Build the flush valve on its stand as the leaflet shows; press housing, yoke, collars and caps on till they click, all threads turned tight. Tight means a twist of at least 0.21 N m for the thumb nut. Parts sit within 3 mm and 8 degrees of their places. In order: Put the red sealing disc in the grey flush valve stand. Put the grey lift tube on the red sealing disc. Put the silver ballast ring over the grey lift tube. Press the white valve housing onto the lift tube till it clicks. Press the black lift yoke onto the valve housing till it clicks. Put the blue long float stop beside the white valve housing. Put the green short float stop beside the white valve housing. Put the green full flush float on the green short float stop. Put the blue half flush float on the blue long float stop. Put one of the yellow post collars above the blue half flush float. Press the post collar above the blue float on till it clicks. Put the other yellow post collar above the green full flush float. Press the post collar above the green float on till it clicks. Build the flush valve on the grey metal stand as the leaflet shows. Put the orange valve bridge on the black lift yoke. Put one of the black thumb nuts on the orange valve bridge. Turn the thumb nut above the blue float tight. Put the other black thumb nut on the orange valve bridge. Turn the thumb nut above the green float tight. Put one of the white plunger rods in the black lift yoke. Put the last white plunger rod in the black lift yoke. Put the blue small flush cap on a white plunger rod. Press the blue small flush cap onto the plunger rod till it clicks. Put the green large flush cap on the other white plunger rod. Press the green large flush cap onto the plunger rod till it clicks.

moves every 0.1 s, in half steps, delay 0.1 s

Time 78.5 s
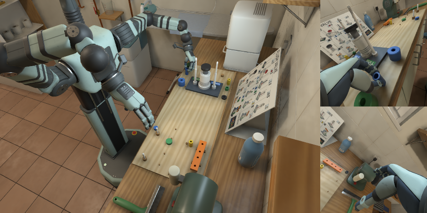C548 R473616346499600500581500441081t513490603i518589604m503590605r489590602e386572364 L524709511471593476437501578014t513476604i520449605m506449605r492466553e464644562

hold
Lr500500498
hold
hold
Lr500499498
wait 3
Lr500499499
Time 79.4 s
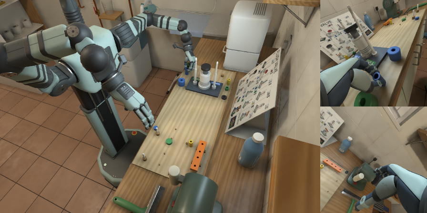C548 R473616346499600500581500441081t513490603i518589604m503590605r489590602e386572364 L524709511471593476437501578014t513476604i520449605m506449605r492465548e464644562

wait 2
L498476501
L498454501
L499434498501502498500
L503424490
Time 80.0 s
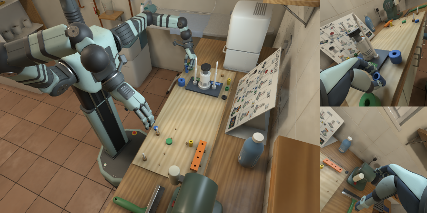C548 R473616346499600500581501441081t513490603i518589604m503590605r489590602e386572364 L524703511472593476437501578014t513476604i520449605m506449605r492464547e464643563

L515414477502504501500
L530412463502506501500
L542414450502506501500
L546424445502506501500
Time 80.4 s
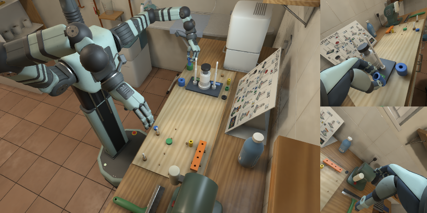C548 R473616346499600500581500441081t513490603i518589604m503590605r489590602e386572364 L530683504471593478440500580014t513476604i520449605m506449605r492464547e472638560

L549428439502506501500
L550432437504506499500
L551432434502504499500
L551434434502504499500
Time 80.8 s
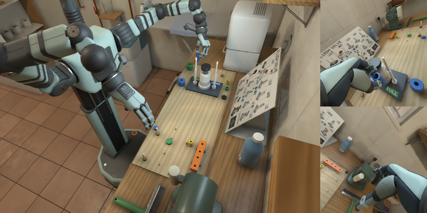C548 R473616346499600500581500441081t513490603i518589604m503590605r489590602e386572364 L541671493470594481443498582014t513476604i520449605m506449605r492464547e484630552

L551440432502506501500
L551442432502506501500e555432414
L550448436502504499500e543428411
L546454443501504498500e532436412
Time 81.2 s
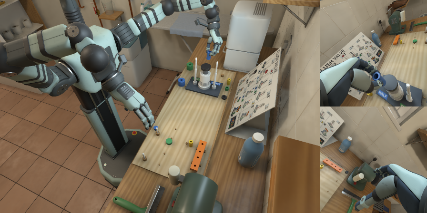C548 R473616346499600500581500441081t513490603i518589604m503590605r489590602e386572364 L553658479469594484447497585014t513476604i520449605m506449605r492464547e497618537

L533480458501504498500e526464426
L521502471e519488451
L510510486e509498478
Le503498490
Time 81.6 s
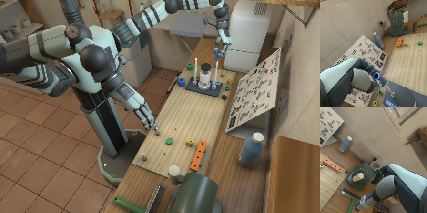C548 R473616345499600500581501441081t513490603i518589604m503590605r489590602e385572364 L560655471469594485449497586014t513476604i520449605m506449605r492464547e502609522

hold
hold
L494500500497500495500
L494506500494500492500
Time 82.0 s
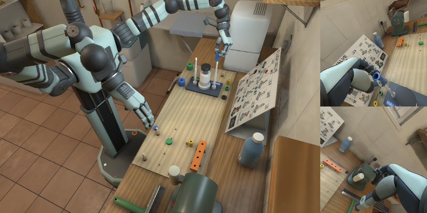C548 R473616346499600500581500441081t513490603i518589604m503590605r489590602e385572365 L560656471470594485449497586014t513476604i520449605m506449605r492464547e503609522

L494516500
L496528501497500497500t503479493i499510497
L496544499
L496554499
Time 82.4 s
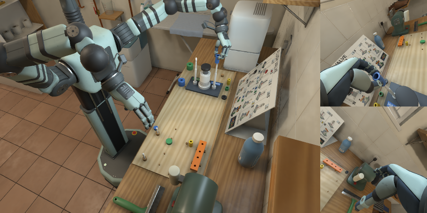C548 R473616346499600500581500441081t513490603i518589604m503590605r489590602e385572365 L560660471473595482449502586014t513476604i520449605m506449605r492464547e501613527

L496554499
L496552501
L494542498
L496532501
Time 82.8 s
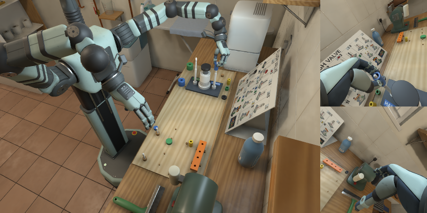C548 R473616346499600500581501441081t513490603i518589604m503590605r489590602e385572364 L560673471473595482449502586014t513476604i521449606m506449605r492464547e501619530

L496520499
L496510499
L496508499
L496508499
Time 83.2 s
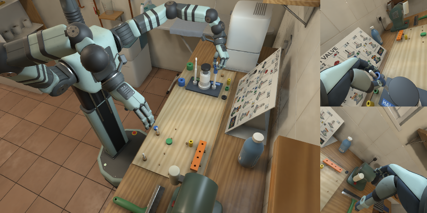C548 R473616346499600500581500441081t513490603i518589604m503590605r489590602e385572364 L560676471473595482449502586014t513476604i521449606m506449605r492464547e501620530

hold
L496502501
hold
hold
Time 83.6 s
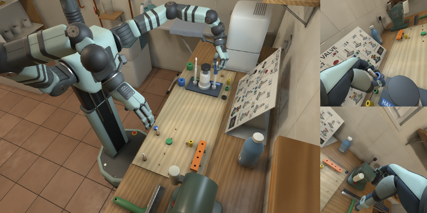C548 R473616346499600500581501441081t513490603i518589604m503590605r489590602e385572364 L560678471473595482448502586014t513476604i521449606m506449605r492464547e501621530

L496514499
L498532499
L498552499
L496560499
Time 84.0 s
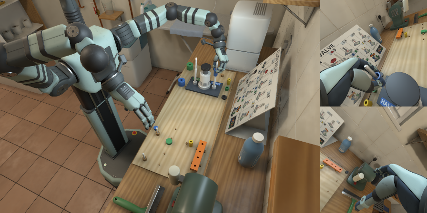C548 R473616346499600500581500441081t513490603i518589604m503590605r489590602e385572364 L560682471473595482449502586014t513476604i521449606m506449605r492464547e502622530

L496560499
L496554499
L494544498500500500500
L494536498
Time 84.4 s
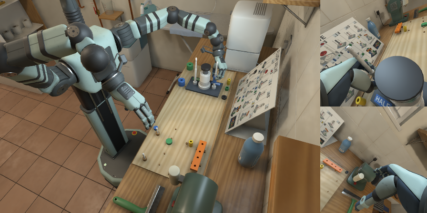C548 R473616346499600500581500441081t513490603i518589604m503590605r489590602e385572364 L560695471473595482449502586014t513476604i521449606m506449605r492464547e503626529

L496528499t504479492
L496524499
L494514498
hold
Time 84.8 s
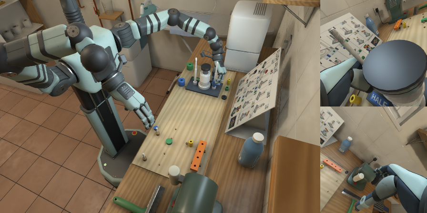C548 R473616346499600500581500441081t513490603i518589604m503590605r489590602e385572364 L560702471473595482449502586014t514476604i521450606m506449605r492464547e503629528

hold
L496496499t503484495i498508497m499508497
Lt501495499i499503499m499503499
L496494501t500501500i500499500m500499500
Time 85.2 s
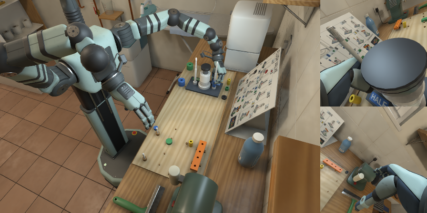C548 R473616346499600500581500441081t513490603i518589604m503590605r489590602e385572364 L560701471473595482449502586014t514476604i521449606m506449605r492464547e503629528

L496492501
L498482499499498502500i500499500m501499500
L501472498499496502500t500501500i500499500m500499500e503498497
L513470498500494500500t500503500i500497500m500497500
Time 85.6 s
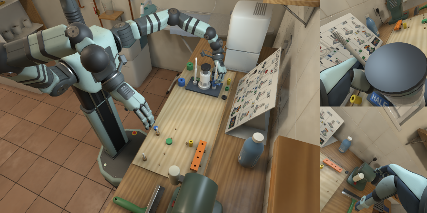C548 R473616346499600500581501441081t513490603i518589604m503590605r489590602e385572364 L560699471472594482448501585018t513478604i521448606m506447605r492464547e503629528

L530476496499492502500t500506500i500492500m500492500r500501502
L550484492499490502500t500510500i499489500m500490500r500501504
L563496491499488502500t500513500i499488500m500488500r500501505
L565514492499486504500t500510500i499489500m499490500r500501505
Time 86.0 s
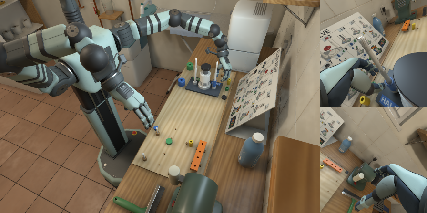C548 R473616346499600500581500441081t513490603i518589604m503590605r489590602e386572364 L571695470472594479442501581038t513488605i520437606m506437605r492465550e507629519

L556528494499486504500t500504500r500501504
L533538495498490501500t500499500r500501503
L511538499498492499500
L497524503m500499500r500500501
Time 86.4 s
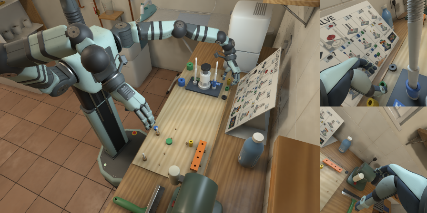C548 R473616345499600500581501441081t513490603i518589604m503590605r489590602e385572364 L579703469472593476436500577048t513491605i520430606m505431605r492467555e510637505

L495506503
hold
hold
hold
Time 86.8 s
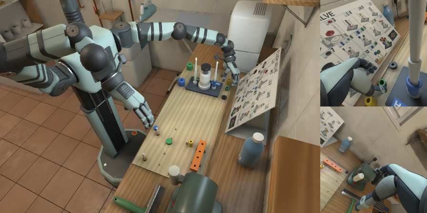C548 R473616346499600500581500441081t513490603i518589604m503590605r489590602e385572364 L579704469472593475435501576048t513491605i520430606m505430605r492466555e510638505

hold
L494512500t500496500i500503500m500504500
L492528500t500495500i500504500m500505500
L492534498502498501500m500505500
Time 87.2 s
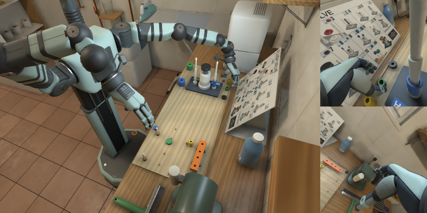C548 R473616346499600500581501441081t513490603i518589604m503590605r489590602e385572364 L579706469472593476435501576045t513489605i520431606m505432605r492466555e510639505

L496530499t500496500i500505500m500505500e496534470
L496522499t499496500i500505500m500505500e496530470
L494516498t499496500i500506500m500505500e494528477
L494510500t500496500i500506500m500505500e498516487
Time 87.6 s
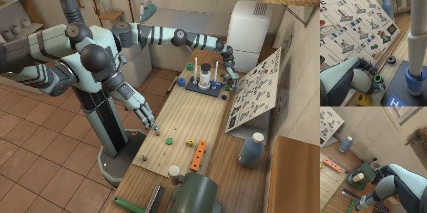C548 R473616346499600500581501441081t513490603i518589604m503590605r489590602e385572364 L579712469472593476434500576034t513484605i520437606m505438605r492466555e509645500

L493506502t500496500i500507500m500505500e496516493
L491506502500500500500t500496500i500507500m500505500e498510493
Lt500495500i500507500m500505500
Lt500495500i500507500m500505500
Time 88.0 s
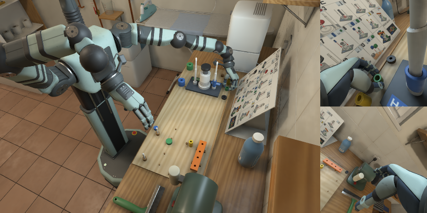C548 R473616345499600500581500441081t513490603i518589604m503590605r489590602e385572364 L580713469473593475435501576023t513479605i520446606m505442605r492466555e509647499

L493504502t500495500i500507500
Lt500500499m500504501
Li500502499m500505500
hold
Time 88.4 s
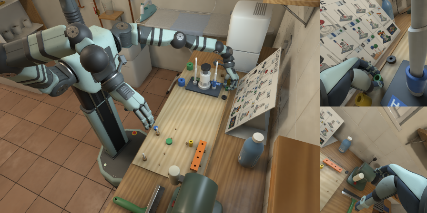C548 R473616345499600500581501441081t513490603i518589604m503590605r489590602e385572364 L580713469473593476435501576019t512478605i521450607m506445605r492466555e509647498

Lt500499500m499505500
Lt501500500m499505500
hold
L493500502t500498500i499502500m500499500
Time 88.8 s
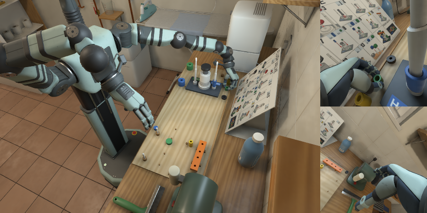C548 R473616346499600500581500441081t513490603i518589604m503590605r489590602e385572364 L580713469473593476435501576018t513481604i520450605m505450605r492466555e509647498

L494476500t500488498i499505499m500501499r500500499
L497448497501498498500t501480495i498508497m500504498r500500498
L497428497499496498500t501479494i498510496m499508496
L493426502500490500500t501486496i498508497m499507497r500500497
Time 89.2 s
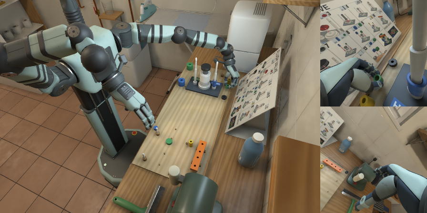C548 R473616346499600500581501441081t513490603i518589604m503590605r489590602e386572365 L580707468474593475434501575015t512477604i520451606m505449605r492466554e510642502

L492440506500480500500
L491454508500470500500r500500498
L491462510500464500500t502484495i499509496m500507497r500500498
L490464512500462500500t502482494i498510496m500508496r500500498
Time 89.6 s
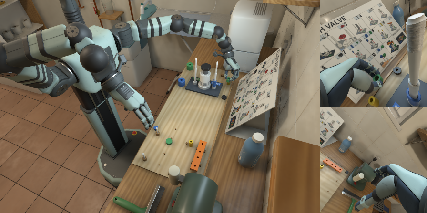C548 R473616346499600500581500441081t513490603i518589604m503590605r489590602e385572364 L579695470479593470420501559014t512477604i520451605m504449605r492466551e506632521

L488466513500462500500t502480493i498511495m500509496r500500498
L485466514500462500500i498511496r500500498
L483468516500462500500r500499498
L480470517500462500500
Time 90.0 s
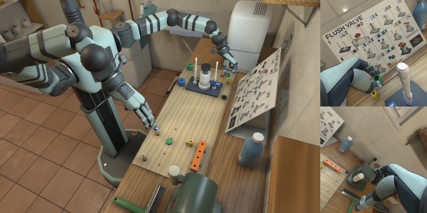C548 R473616346499600500581501441081t513490603i518589604m503590605r489590602e385572364 L577689472487593466408501538014t512476604i520451605m505449605r492466549e502630530

L478472517500462500500
L477474516500464500500
L475476515500464500500r499499499
L475476515500464500500t502487496i498508497m500506497
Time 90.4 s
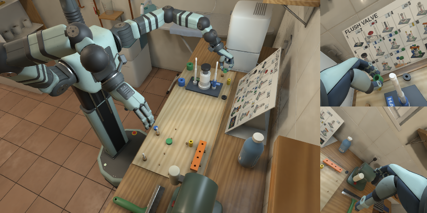C548 R473616346499600500581501441081t513490603i518589604m503590605r489590602e386572364 L573684476497593463401501511014t512476604i521451605m505449605r492465548e497629538

L473476513500462500500
L471474512500462500500r500499500
L471476512502462501500m500506498
L471476512502464501500
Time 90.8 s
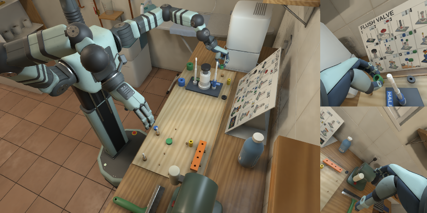C548 R473616346499600500581501441081t513490603i518589604m503590605r489590602e386572364 L568679479508593463401501483014t512477604i520451605m505449604r491464547e495628542

L472478510500464500500t502484495i498509496m500507497
L470478510500462500500t502485496i498509497m500507497
L468478509499462502500t502483495m500508496
L469476506500464500500t503481494i497510496m500509496e518464468
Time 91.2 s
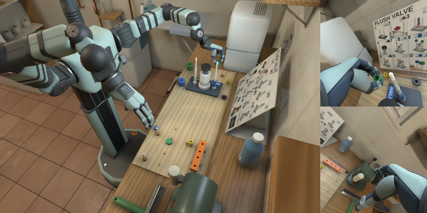C548 R473616346499600500581501441081t513490603i518589604m503590605r489590602e386572364 L563674481517593466410501457014t512477604i520451605m505449605r491464547e496626540

L474482503502470501500t503480493i497511495e514442467
L479482506502476501500e505426470
L483484509502478501500t502483495i499510496m499507497e500428473
L480484511500476500500t502486496i499508497m499506498e498428464
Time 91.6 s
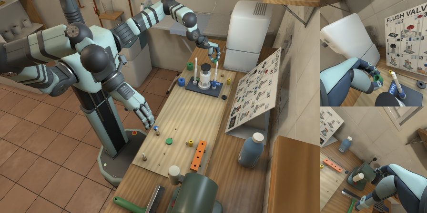C548 R473616345499600500581501441081t513490603i518589604m503590605r489590602e386572364 L559671482523593470420500440014t512477604i519451605m506449605r491464547e498616534

L474484509500468500500e498422449
L471480508500464500500e495416438
L469478507502462501500e491418431
L467476507502460501500t502485496m500507497e488426428
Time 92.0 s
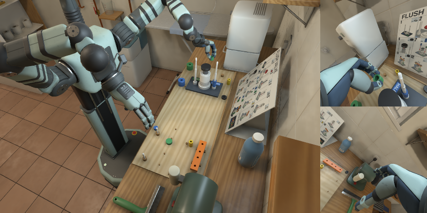C548 R473616346499600500581500441081t513490603i518589604m503590605r489590602e386572365 L554668484529593476436500423014t512477604i520451605m505449605r491464547e497600526

L465478506500462500500t502486496e485440431
L465478504500462500500m500506497e482448432
L467480505500462500500e482456432
L467480505500462500500e483462437
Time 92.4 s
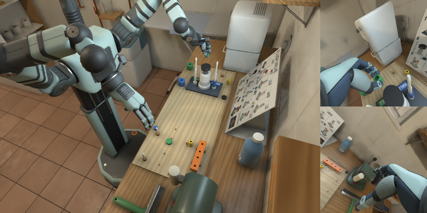C548 R473616346499600500581501441081t513490603i518589604m503590605r489590602e386572365 L547663485535593486463500407014t512477604i520451605m505449605r491464547e493584509

L466480502500462500500m500506498e483468439
L466482501500462500500e482474441
L465482498500462500500e483480443
L466484496500462500500e485484445
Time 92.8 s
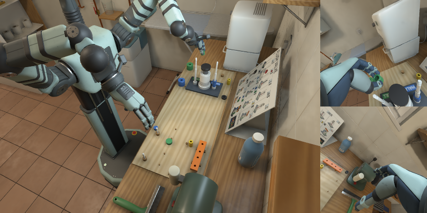C548 R473616345499600500581501441081t513490603i518589604m503590605r489590602e386572364 L541660486537593495487500401014t512477604i520451605m505449605r491464547e490579500

L466488494499462502500e485488445
L467496492499464502500e487492446
L470508489500472500500e492500448
L478516489500480500500e498504458
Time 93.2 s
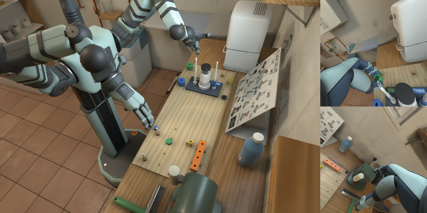C548 R473616345499600500581500441081t513490603i518589604m503590605r489590602e386572364 L534658484537593505513500401014t512477604i520451605m505449605r491464547e486575489

L487510494
hold
hold
hold
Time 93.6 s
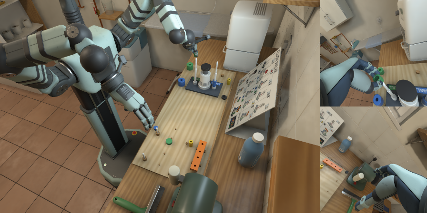C548 R473616345499600500581501441081t513490603i518589604m503590605r489590602e385572364 L532660483536593507519500402014t512477604i520451605m505449605r491464547e486575484

hold
L499500502
L501500502
hold
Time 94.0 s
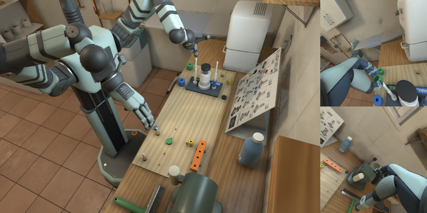C548 R473616345499600500581500441081t513490603i518589604m503590605r489590602e385572364 L533660483536593507519500402014t512477604i520451605m505449605r491464547e486575484

hold
hold
L499500504496500507500e497500495
L501504504494500513500e494496492
L501516502495500511500e496500484
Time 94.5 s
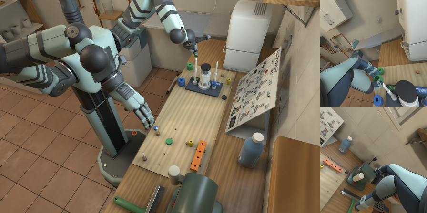C548 R473616345499600500581501441081t513490603i518589604m503590605r489590602e386572364 L533660484534594506519500402014t512477604i520451605m505449605r491464547e486575485

L499532502e501506475
L498546501e503512468
L498554501e513520470
L498556501
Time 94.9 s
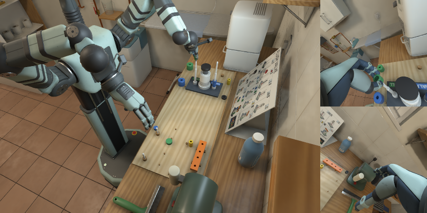C548 R473616345499600500581500441081t513490603i518589604m503590605r489590602e386572364 L533667484529595504520498402014t512477604i520451605m505449605r491464547e485576480

L498552501
L498544501
L498534501
L498520501
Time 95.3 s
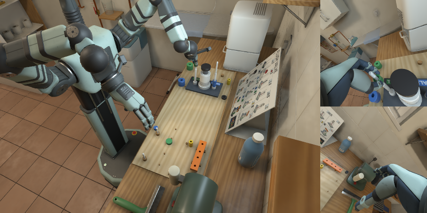C548 R473616345499600500581501441081t513490603i518589604m503590605r489590602e386572364 L533678484529595504520498402014t512477604i520451605m505449605r491464547e490581478

L498510501
L498508501
L498510501
hold
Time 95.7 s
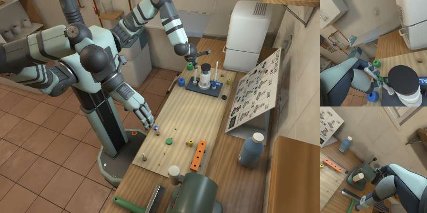C548 R473616345499600500581500441081t513490603i518589604m503590605r489590602e385572364 L533682484530595504520498402014t512477604i520451605m505449605r491464547e492584477

Lt501485496m500507497
Lt501483495i498510497
Lt502481494i498511496m500508496
L499504504t502480494m500509496
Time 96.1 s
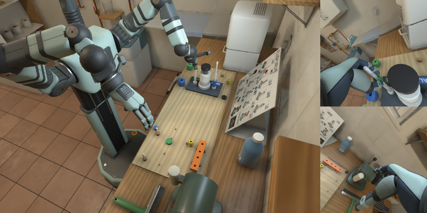C548 R473616345499600500581500441081t513490603i518589604m503590605r489590602e385572364 L533682484530595504520498402014t512477604i520451605m505449605r491464547e492584477

L499518504
L497534503t501482494i498510496m499507496
L497552503t502479493m499508496
L499562504
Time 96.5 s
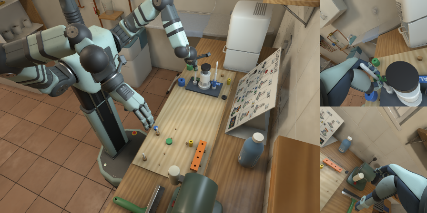C548 R473616345499600500581501441081t513490603i518589604m503590605r489590602e385572364 L533686483530595504520498402014t512478604i520452605m506450605r491464547e494586476

L499562504
L497558503i497510496
L497546503
L498538501
